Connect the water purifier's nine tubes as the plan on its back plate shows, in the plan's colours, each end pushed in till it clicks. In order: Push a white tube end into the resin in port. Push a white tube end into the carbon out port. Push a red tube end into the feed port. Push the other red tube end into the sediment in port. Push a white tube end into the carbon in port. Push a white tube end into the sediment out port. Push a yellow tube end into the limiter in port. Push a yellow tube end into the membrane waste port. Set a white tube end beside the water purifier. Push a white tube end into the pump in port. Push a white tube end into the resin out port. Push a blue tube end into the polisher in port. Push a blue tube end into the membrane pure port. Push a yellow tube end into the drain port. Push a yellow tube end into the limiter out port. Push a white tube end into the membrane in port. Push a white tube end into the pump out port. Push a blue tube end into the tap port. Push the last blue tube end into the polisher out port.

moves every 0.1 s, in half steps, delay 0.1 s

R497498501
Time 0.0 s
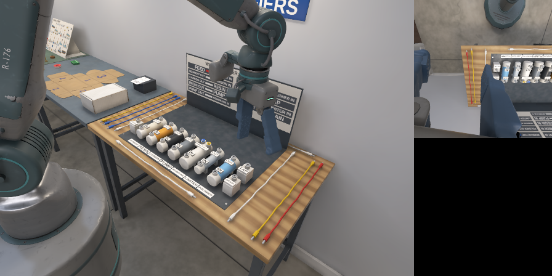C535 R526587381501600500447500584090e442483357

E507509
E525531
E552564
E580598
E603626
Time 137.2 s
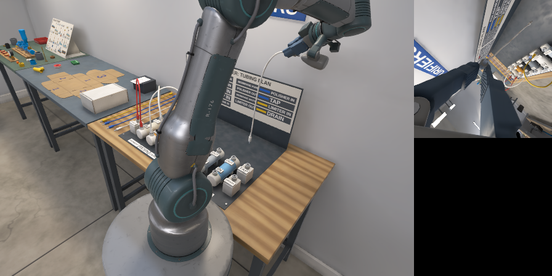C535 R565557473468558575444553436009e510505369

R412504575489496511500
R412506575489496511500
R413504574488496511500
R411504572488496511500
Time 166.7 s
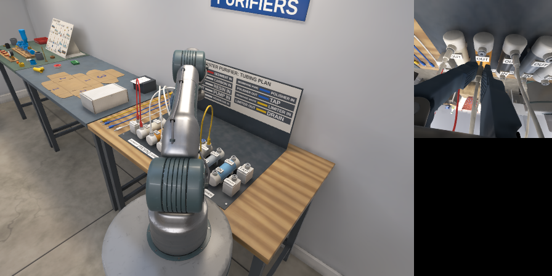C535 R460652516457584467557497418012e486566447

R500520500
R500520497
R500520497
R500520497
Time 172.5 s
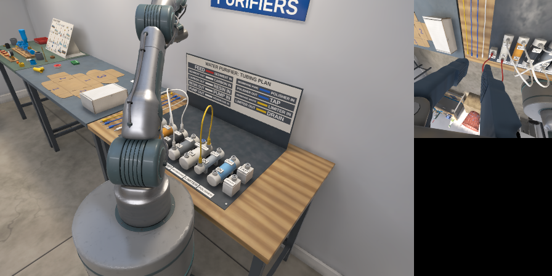C535 R431588548459591498557524422030e456535452

B474567500
B473569500
B472570500
B472570501
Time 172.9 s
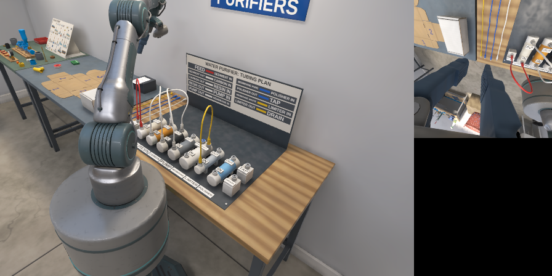C535 R410588563459591498557524422030e432535469

B473569501
B474567501
B475564500
R500496496 B476561500
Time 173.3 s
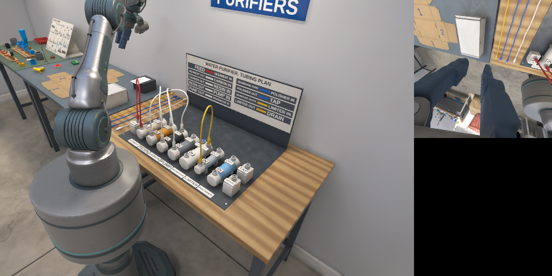C535 R385588581459591498557524422030e408534487

B478556500
B480551500
B482545500
B484539500
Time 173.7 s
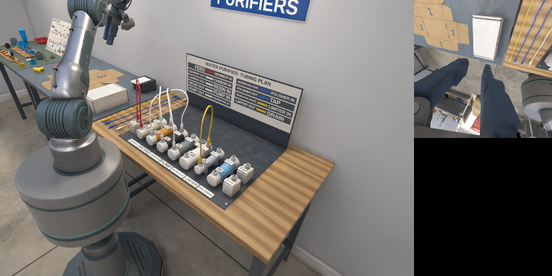C535 R367588594459591498557524422030e389534500

B487532501
B490525501
B493517500
B497509500
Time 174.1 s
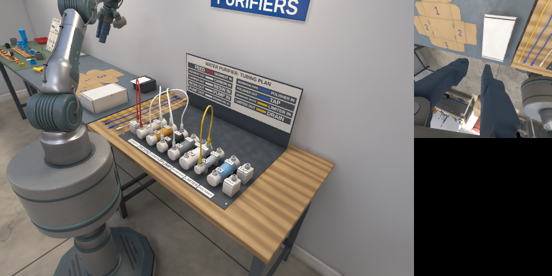C535 R357588601459591498558524422030e379534507

hold
hold
hold
hold
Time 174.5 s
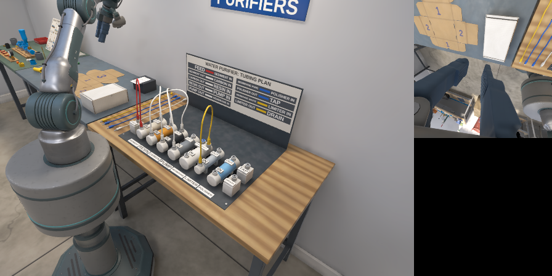C535 R357587602459591498557524422030e379534508

R498498496
R500498496500502500500
R502504489494508501500
R503512483487516502500
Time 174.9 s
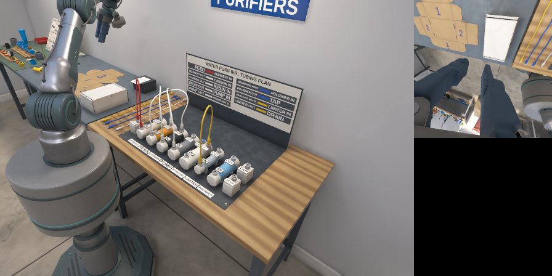C535 R357588601459591498556523420030e379534508

R507528469474532501500
R509542455462548499500
R511552445452558499500
R512552442449560497500
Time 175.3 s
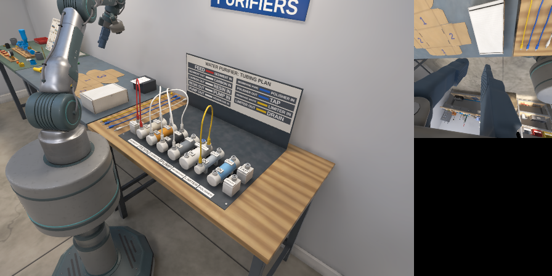C535 R358596594456589488528501404030e380533506

R512552443449560496500
R511552443448558494500
R512552445448558493500
R511554446448556491500
